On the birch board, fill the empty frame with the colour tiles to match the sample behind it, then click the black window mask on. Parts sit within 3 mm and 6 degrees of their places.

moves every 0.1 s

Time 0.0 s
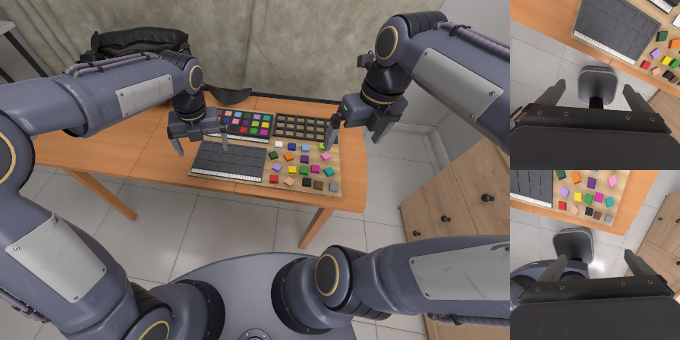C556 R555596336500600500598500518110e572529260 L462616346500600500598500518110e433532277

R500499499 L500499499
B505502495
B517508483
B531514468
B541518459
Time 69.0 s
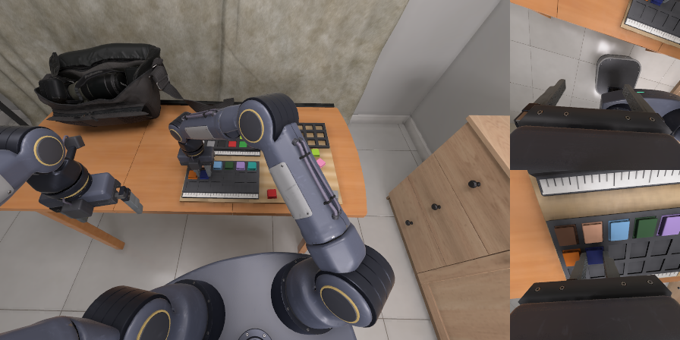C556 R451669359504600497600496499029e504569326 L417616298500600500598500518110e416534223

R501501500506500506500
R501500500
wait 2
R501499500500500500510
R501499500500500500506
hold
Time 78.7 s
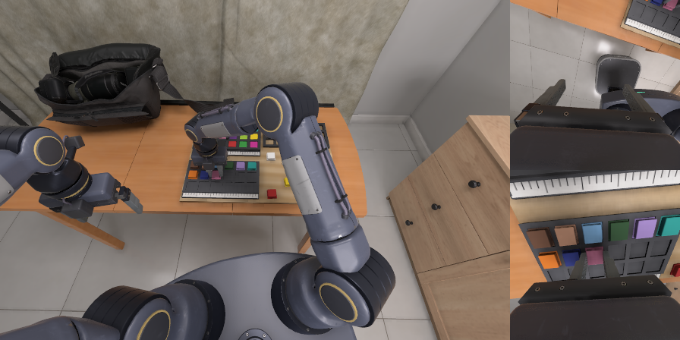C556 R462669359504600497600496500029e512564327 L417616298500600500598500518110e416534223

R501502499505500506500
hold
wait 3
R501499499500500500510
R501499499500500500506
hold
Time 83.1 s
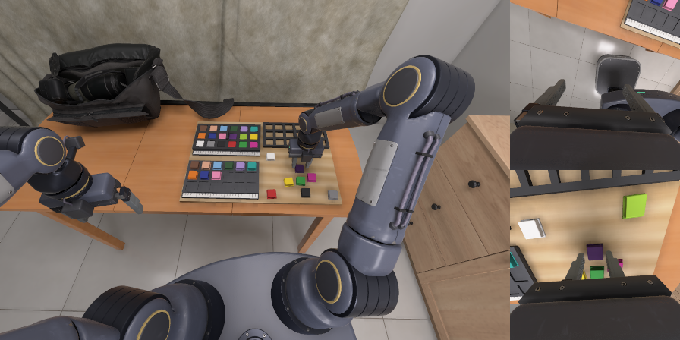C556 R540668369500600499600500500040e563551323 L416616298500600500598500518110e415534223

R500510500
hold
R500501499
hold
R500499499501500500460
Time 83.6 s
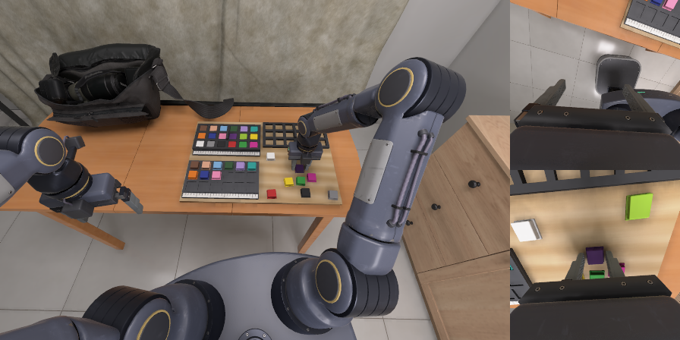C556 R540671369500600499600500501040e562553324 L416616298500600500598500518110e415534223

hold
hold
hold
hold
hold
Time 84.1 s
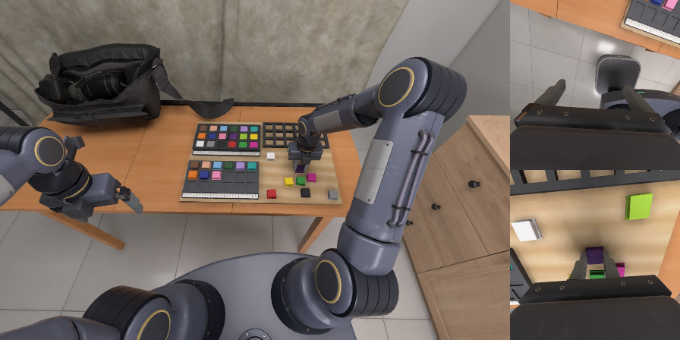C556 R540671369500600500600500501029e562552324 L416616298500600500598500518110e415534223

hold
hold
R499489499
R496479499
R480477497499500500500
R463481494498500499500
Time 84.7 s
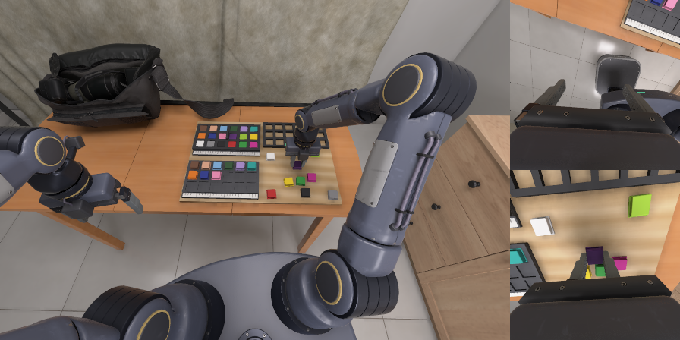C556 R535664368500600499600500500029e561549321 L416616298500600500598500518110e415534223

R453489492498500498500
R450494492498501498500
R449498492e472505508
R449499491498500499500e471506509
R450500491498500498500e469507508
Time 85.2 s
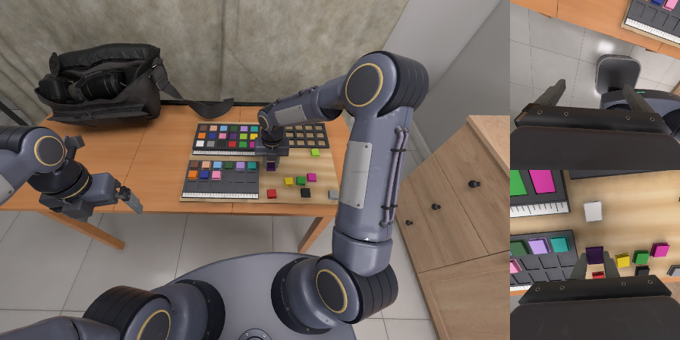C556 R510662364504600496600496500029e547549323 L416616298500600500598500518110e415534223

R449499492
R449500492499500499500
R449499492499500499500
R450501492498500498500
R452502492
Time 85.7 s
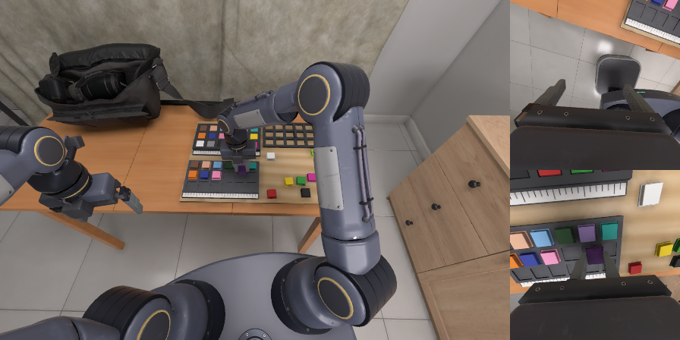C556 R484662360507599493600493500029e529554326 L416616298500600500598500518110e416534223

R459505493
R470506495500500500500
R485505497
R495501499
R501499500
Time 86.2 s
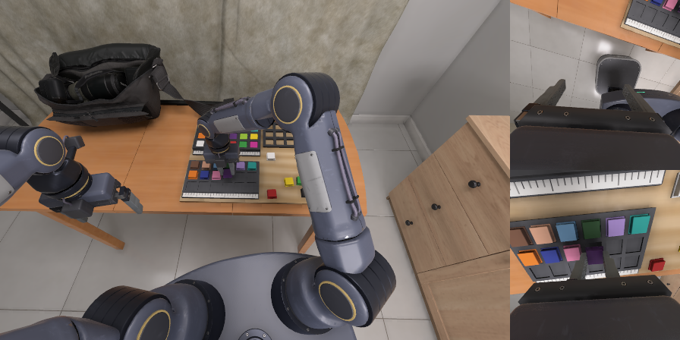C556 R473664358508599493600492500029e519558327 L417616298500600500598500518110e416534223

hold
hold
hold
R502499500
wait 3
R501506500
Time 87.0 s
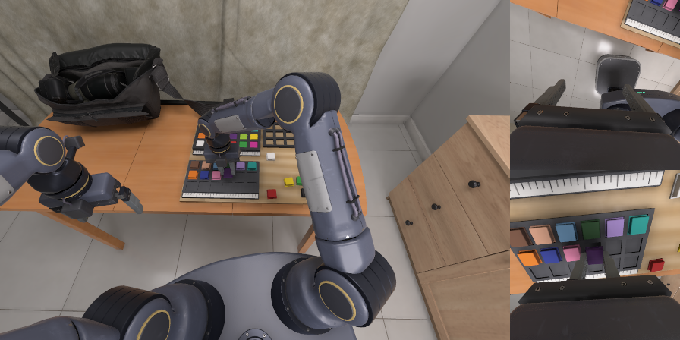C556 R473664359508599493600492500029e520558327 L416616298500600500598500518110e416534223

R501512500
R500511501
R498505501501500502500
R499502500505500505500
R501502500507500507500
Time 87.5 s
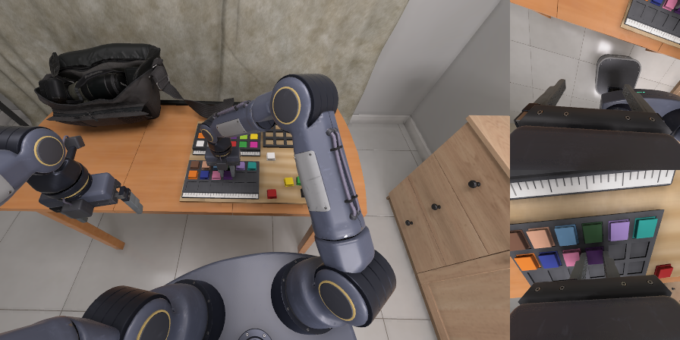C556 R473669359503600497600497500029e519560328 L417616298500600500598500518110e416534223

R502501499506500505500
hold
hold
hold
R500500500500500500510
R500500500500500500506
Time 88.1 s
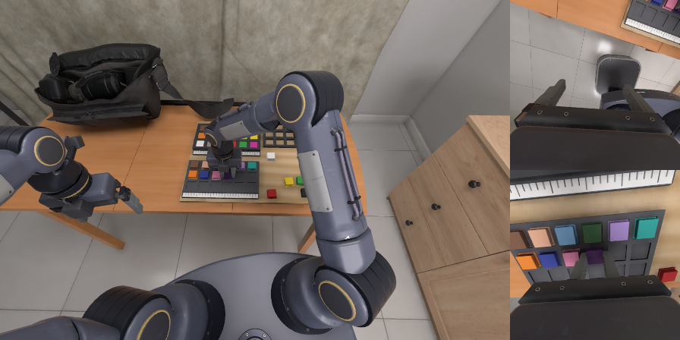C556 R473669359501600500600499499029e521558326 L416616298500600500598500518110e416534223

hold
hold
hold
R501499499
hold
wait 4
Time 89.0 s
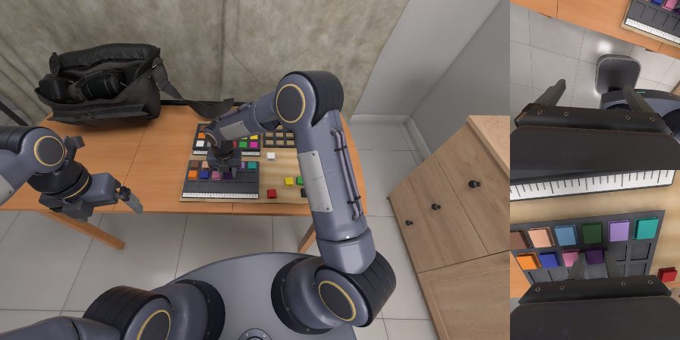C556 R473669359501600500600499499035e521558326 L416616298500600500598500518110e416534223

R502491500
R507484502500500500505
R525483507
R544488513e535490502
R556493517500499500500
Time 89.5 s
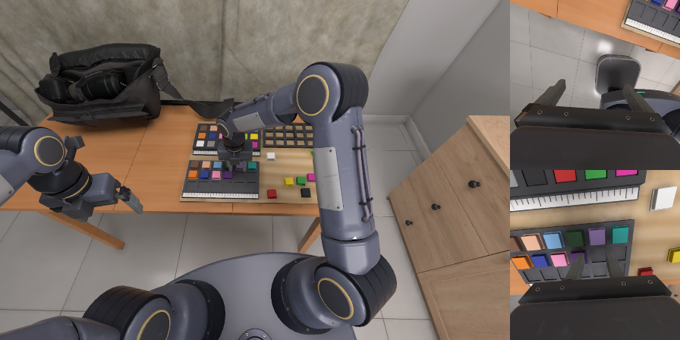C556 R485663363501600500600499499040e529554326 L417616298500600500598500518110e416534223

R557497518
R556499517
R557499518
R556499517500499500500
R557499517
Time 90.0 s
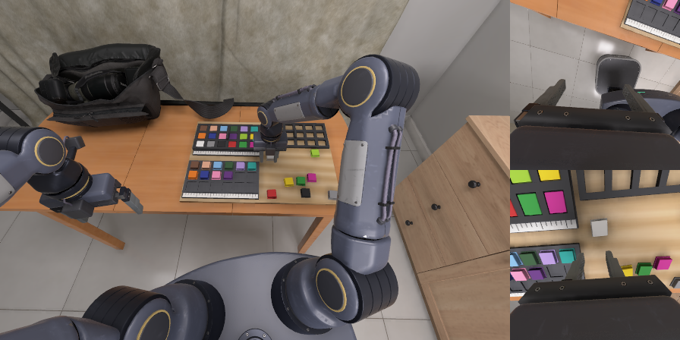C556 R513663373500600500600500501040e547552326 L416616298500600500598500518110e415534223

R557499517500499500500
R557499518
R557499518500499500500
R556500518
R556501518
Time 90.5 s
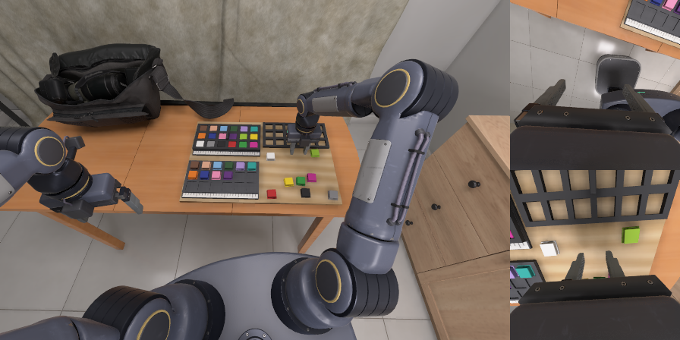C556 R542663382500600499600500503040e562554326 L416616298500600500598500518110e415534223

R553503517
R545507513
R532510509501499500500
R517507505
hold
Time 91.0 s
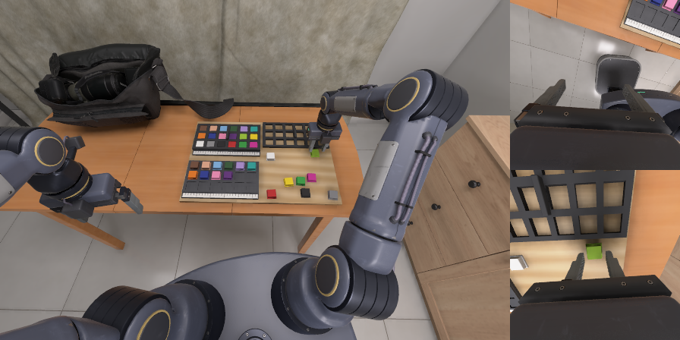C556 R558666388500600500600500504040e570559327 L416616298500600500598500518110e415534223

R500499499
R500499499
hold
hold
R499499499
hold
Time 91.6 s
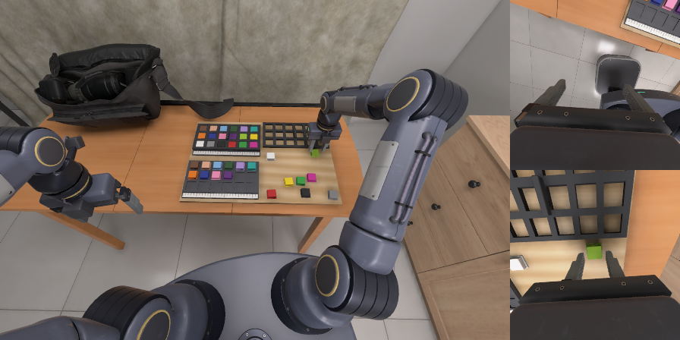C556 R558666388500600500600500503040e570559327 L416616298500600500598500518110e415534223

R499499499
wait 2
R500505499500501500500e502506503
R500511500e502508505
R500513500e501509506
R500509500e500506505
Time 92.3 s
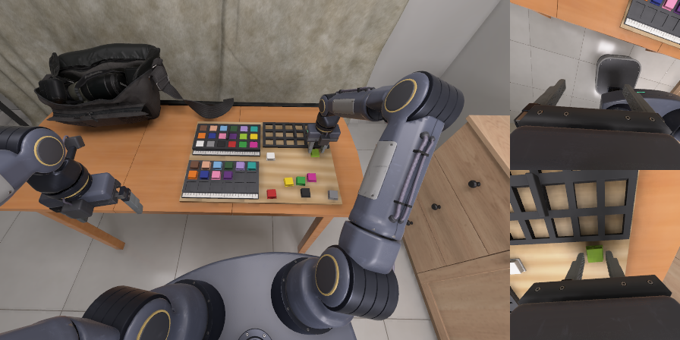C556 R558670388500600500600500503040e571561329 L416616298500600500598500518110e415534223

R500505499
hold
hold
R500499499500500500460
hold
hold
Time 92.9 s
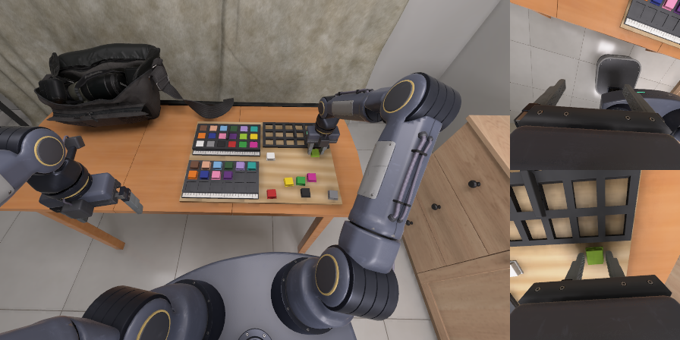C556 R558671388500600500600500503034e571562329 L416616298500600500598500518110e415534223

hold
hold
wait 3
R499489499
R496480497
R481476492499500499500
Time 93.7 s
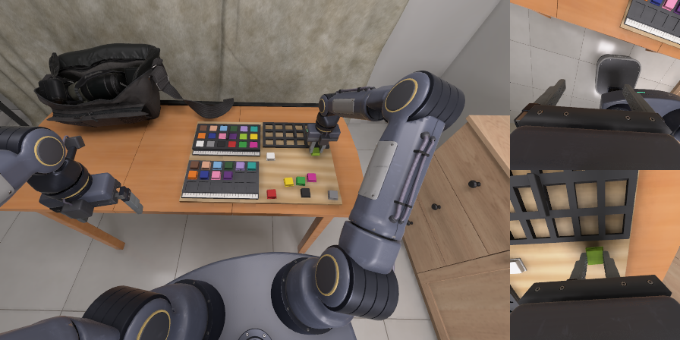C556 R557667388500600500600500503029e570560327 L416616298500600500598500518110e415534223

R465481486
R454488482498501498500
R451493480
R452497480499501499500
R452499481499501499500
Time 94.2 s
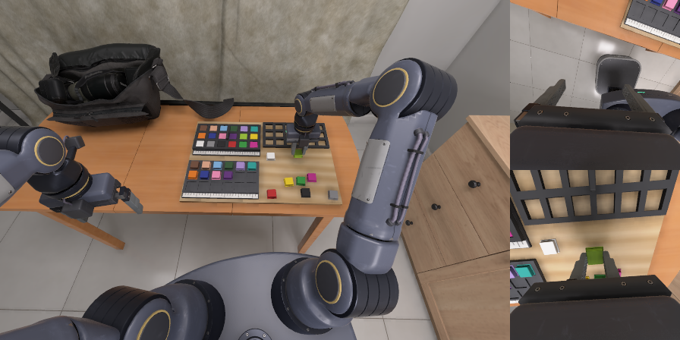C556 R536662379502600498600498501029e560553325 L416616298500600500598500518110e415534223

R452500481498500499500
R452499481498500499500
R450499480498501499500
R450499480498501498500e473501503
R452500480
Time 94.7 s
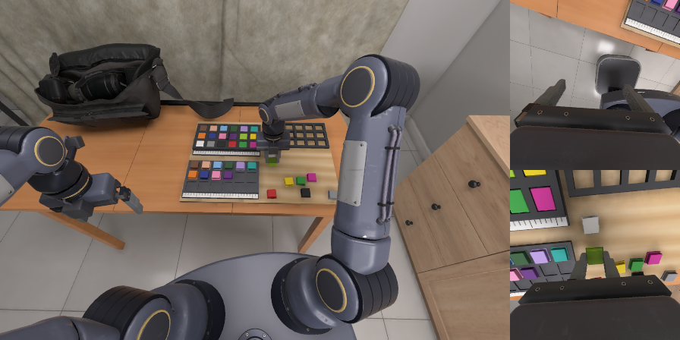C556 R511662370505600495600495500029e545552326 L416616298500600500598500518110e416534223

R452500481499500499500
R451500480499500499500
R453501481498501499500
R462504484
R472507489
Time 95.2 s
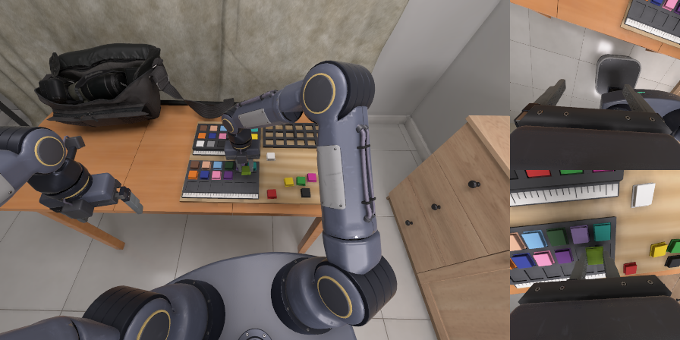C556 R488663360508599492600492499029e530554327 L417616298500600500598500518110e416534223

R484505494
hold
R501499499
hold
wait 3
R502500499
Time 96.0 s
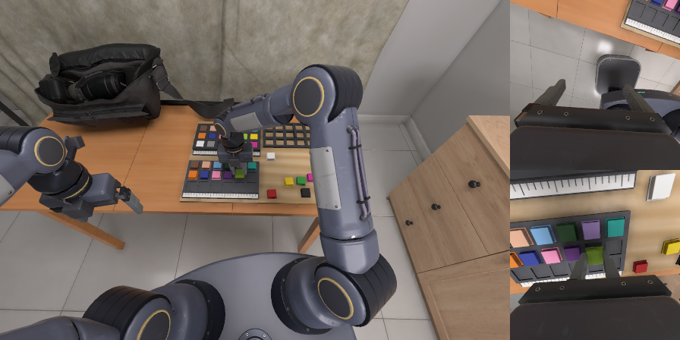C556 R484664359507599492600493499029e527555327 L416616298500600500598500518110e416534223

hold
hold
hold
R501506499
R500511499
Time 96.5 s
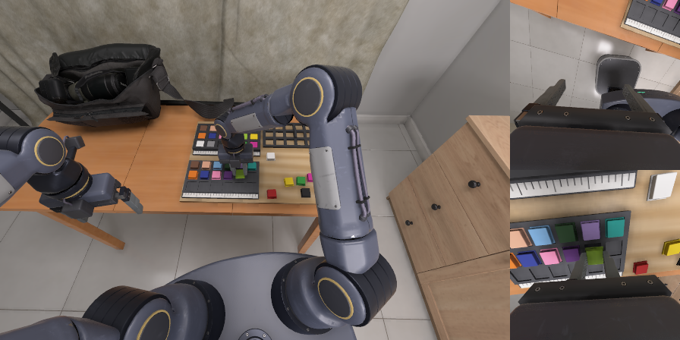C556 R484666358507599492600493499029e527556327 L416616298500600500598500518110e416534223

R499510501501500500500
R498505503502500502500
R499503501505500505500
R501503499507500507500
R501501499506500505500
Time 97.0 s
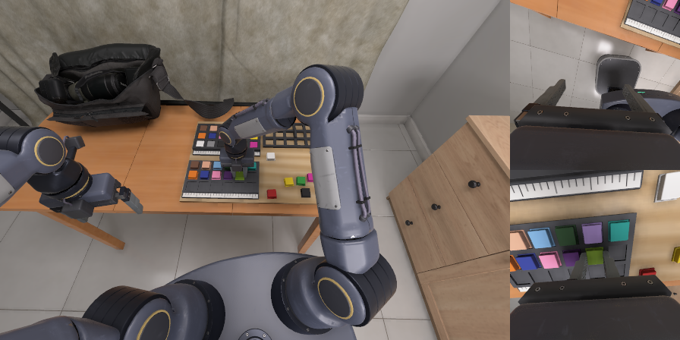C556 R484669359501600499600499499029e528556327 L416616298500600500598500518110e416534223

hold
hold
R501499499
R501499499500500500510
R501499499500500500506
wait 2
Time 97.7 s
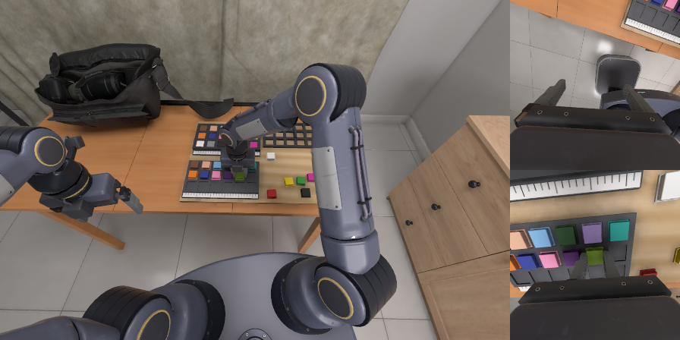C556 R484669359500600500600500499034e528555326 L416616298500600500598500518110e416534223

hold
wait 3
R502491499
R507484499500500500496
R522483497500498500500
R539489495500496500500
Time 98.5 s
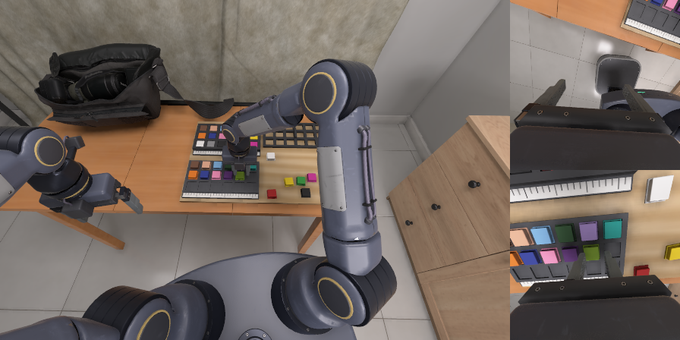C556 R487664359500600500600500500031e532551324 L417616298500600500598500518110e416534223

R548494493500496500500
R551497493500496500500
R550499493500495500500
R549500493500495500500
R550501493500495500500e534495491
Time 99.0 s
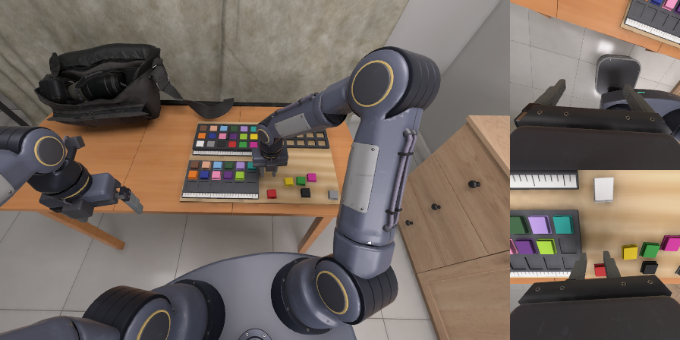C556 R512663356500600500600500508031e549545319 L416616298500600500598500518110e415534223

R549503493499496500500e532497491
R538507495e522500495
R528509496500499499500e513502499
R514506498e506502501
R506502498e502501500
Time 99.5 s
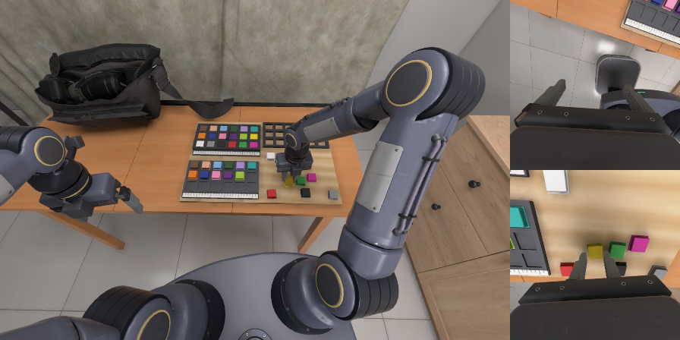C556 R529666354500600500599500512031e559545317 L416616298500600500598500518110e415534223

Re499500500
hold
R500500500
R500506500
R501511499500499500500
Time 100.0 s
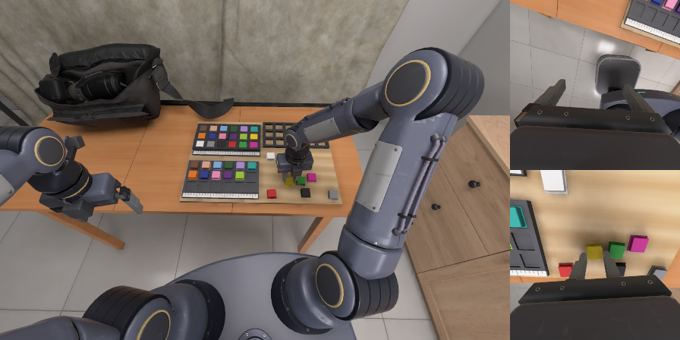C556 R529667354500600500599500512031e559546318 L416616298500600500598500518110e415534223

R501512499
R501509499
R500506499
R501505499500500500469
hold
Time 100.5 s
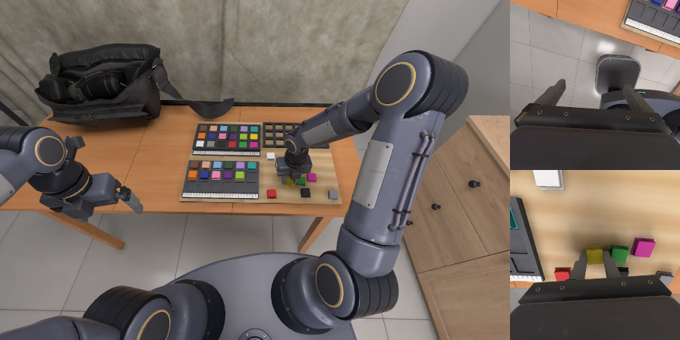C556 R529672354500600500599500513031e558548321 L416616298500600500598500518110e415533223

hold
hold
hold
hold
hold
hold
